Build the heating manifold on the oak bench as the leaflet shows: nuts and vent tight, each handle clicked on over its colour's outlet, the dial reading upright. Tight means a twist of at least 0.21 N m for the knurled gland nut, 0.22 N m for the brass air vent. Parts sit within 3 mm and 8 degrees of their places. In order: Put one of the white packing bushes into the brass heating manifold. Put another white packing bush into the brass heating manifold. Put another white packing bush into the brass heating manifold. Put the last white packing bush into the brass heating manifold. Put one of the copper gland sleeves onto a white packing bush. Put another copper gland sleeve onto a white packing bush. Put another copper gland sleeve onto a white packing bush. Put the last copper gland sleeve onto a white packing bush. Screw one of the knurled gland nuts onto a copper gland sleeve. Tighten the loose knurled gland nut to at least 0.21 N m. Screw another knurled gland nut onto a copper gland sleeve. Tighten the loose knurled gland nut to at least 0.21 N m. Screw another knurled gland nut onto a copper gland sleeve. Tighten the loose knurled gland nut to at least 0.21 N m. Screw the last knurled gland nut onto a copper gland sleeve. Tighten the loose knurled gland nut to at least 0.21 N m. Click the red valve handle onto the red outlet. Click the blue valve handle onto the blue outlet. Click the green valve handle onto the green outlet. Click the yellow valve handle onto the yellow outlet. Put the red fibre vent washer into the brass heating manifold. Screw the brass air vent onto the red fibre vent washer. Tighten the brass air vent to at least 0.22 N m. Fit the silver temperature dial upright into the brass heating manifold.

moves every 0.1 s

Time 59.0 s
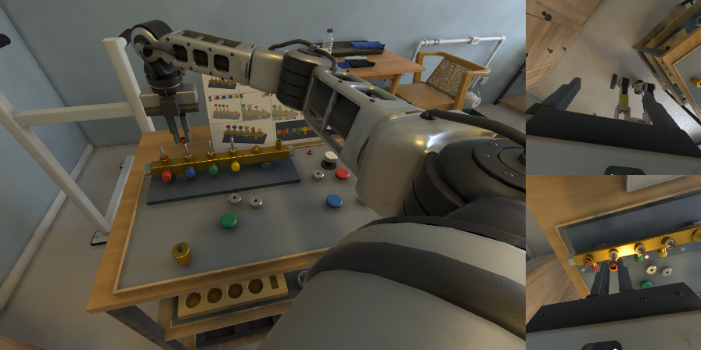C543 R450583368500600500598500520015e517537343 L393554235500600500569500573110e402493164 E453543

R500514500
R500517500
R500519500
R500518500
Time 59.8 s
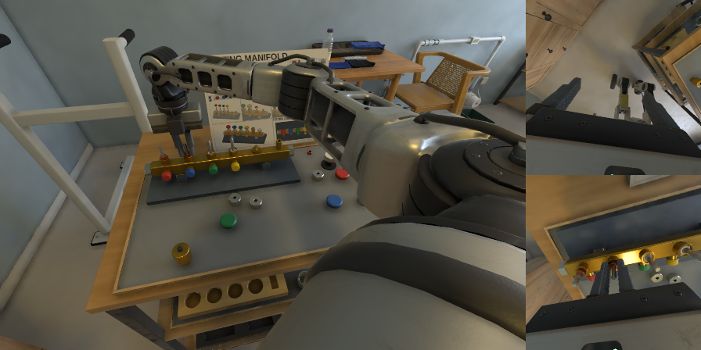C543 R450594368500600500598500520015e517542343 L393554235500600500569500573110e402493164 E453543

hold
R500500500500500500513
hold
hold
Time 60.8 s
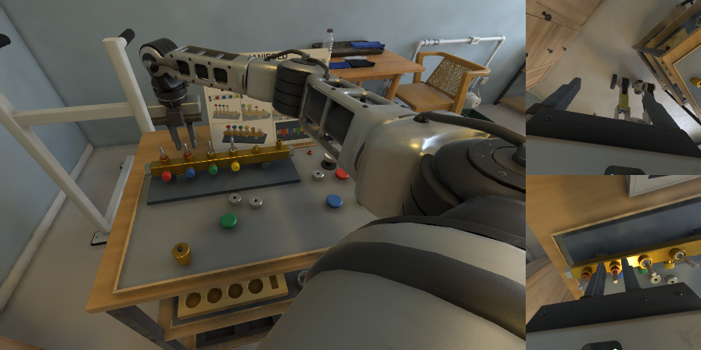C543 R449590373500600500598500519028e515540343 L393554235500600500569500573110e402493164 E453543

R507484527500502500500
R525489528500502500500
R543495527
R553500523500502500500
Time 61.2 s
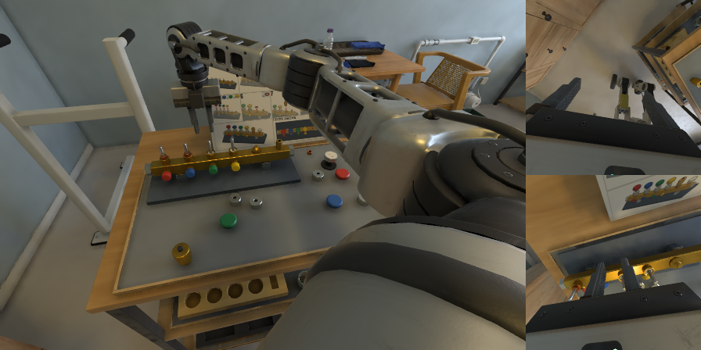C543 R462586385500600500599500517028e519537344 L393554235500600500569500573110e402493164 E453543

R555505518500502500500
R556508515500502500500
R556510513500502500500
R556512511500502500500
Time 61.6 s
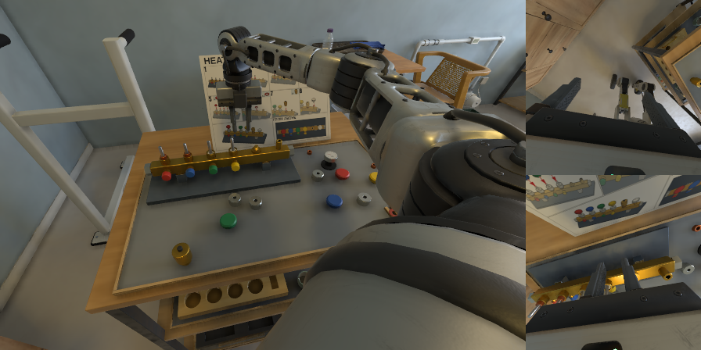C543 R487590391500600500599500514028e540539346 L393554235500600500569500573110e402493164 E453543

R556513510
R556514509500502500500
R555515509
R555517508500502499500
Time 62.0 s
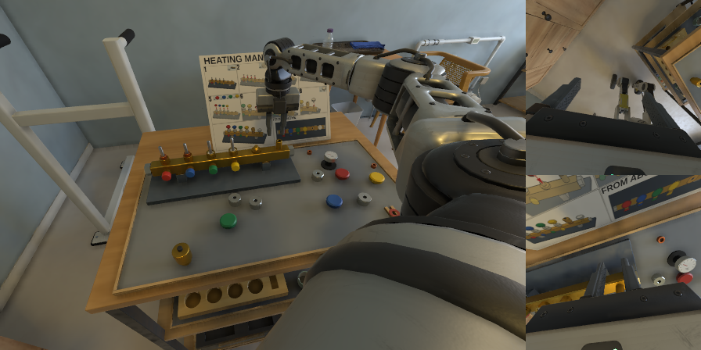C543 R512596395500600500599500511028e559539342 L393554235500600500569500573110e402493164 E453543

R554519507
R553522507500502500500
R550524506
R537523504500502500500
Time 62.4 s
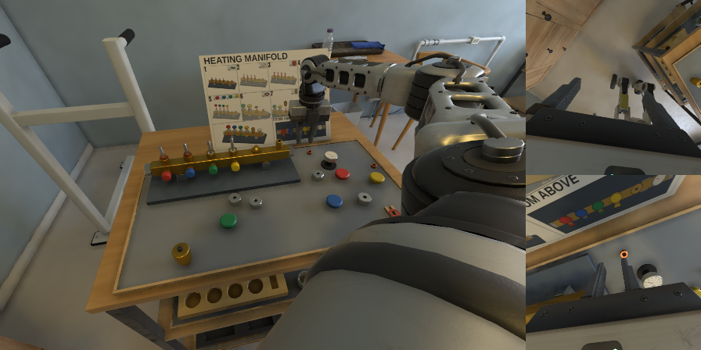C543 R535606398500600500600500508028e570539337 L393554235500600500569500573110e402493164 E453543

R521519502
R509511501
hold
hold
hold
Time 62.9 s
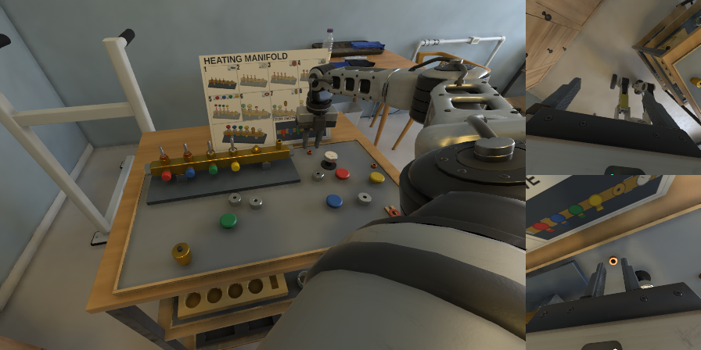C543 R538610398500600500600500508028e572540336 L393554235500600500569500573110e402493164 E453543

R499507500
R499513500
R500513500
R500510500
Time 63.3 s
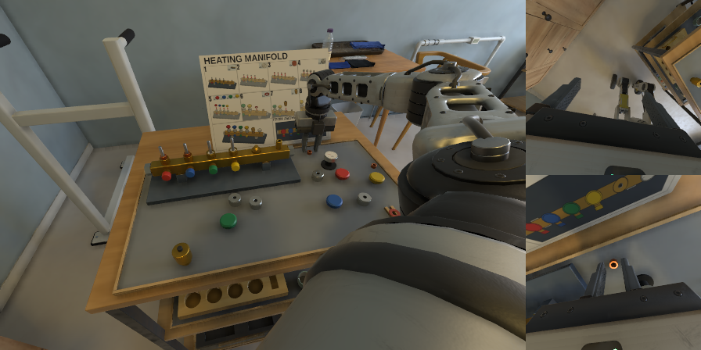C543 R538614398500600500600500508028e571541337 L393554235500600500569500573110e402493164 E453543

R499506499
R499503500
hold
R500500500
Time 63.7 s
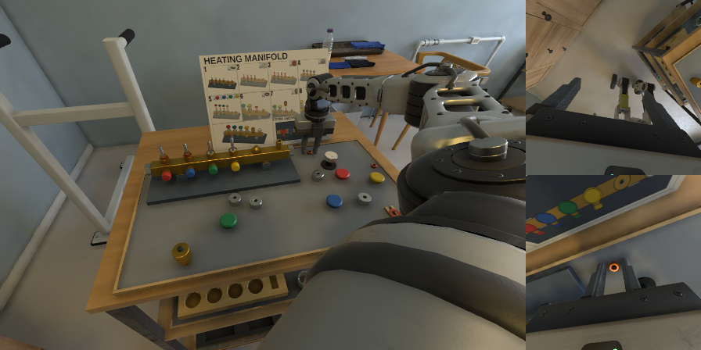C543 R538616398500600500600500508028e570542337 L393554235500600500569500573110e402493164 E453543

R500500500500500500485
hold
hold
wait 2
R500500500500500500497
